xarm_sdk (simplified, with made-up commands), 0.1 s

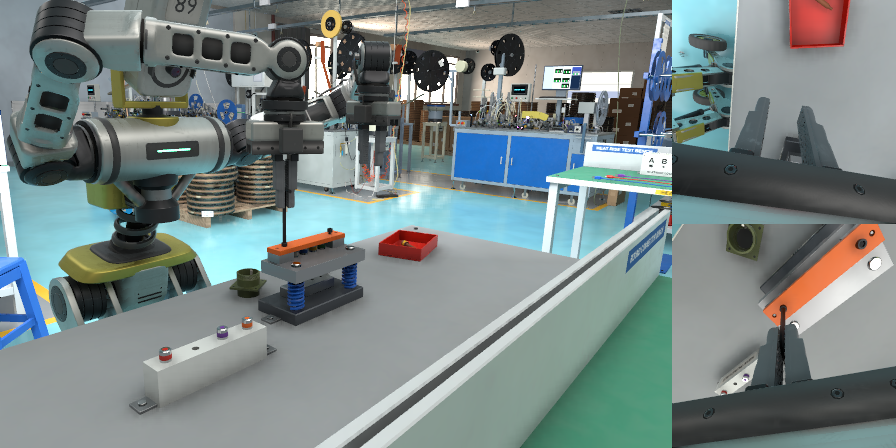R 459 -23 989, 0 0 -100, 48 88 0, 5. L 375 310 1021, 0 0 -100, 100 -1 0, 30. Base. Camera 1032 -566 1143, -63 74 -24, 75 66 2
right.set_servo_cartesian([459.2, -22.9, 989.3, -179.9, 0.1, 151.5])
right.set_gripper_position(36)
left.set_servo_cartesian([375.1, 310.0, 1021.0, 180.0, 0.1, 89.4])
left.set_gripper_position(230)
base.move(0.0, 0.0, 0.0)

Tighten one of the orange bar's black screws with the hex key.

right.set_servo_cartesian([459.0, -23.9, 988.3, -179.9, 0.0, 135.5])
right.set_gripper_position(0)
left.set_servo_cartesian([375.2, 309.9, 1021.0, 180.0, 0.1, 89.4])
